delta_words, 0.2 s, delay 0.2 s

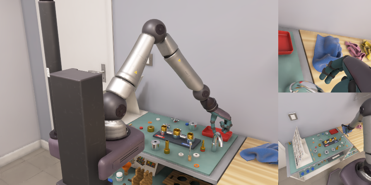R 385 574 1130, 0 100 0, 99 0 15, 33, tips 15 23 124, 24 71 125, 7 71 126, -10 40 66, -21 39 60. Base. Camera 724, 0 32 95, 100 1 0

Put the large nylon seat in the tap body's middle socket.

R up 15 tipaway 0 open 1t500500500i500500500m500501500r500500500l500500499
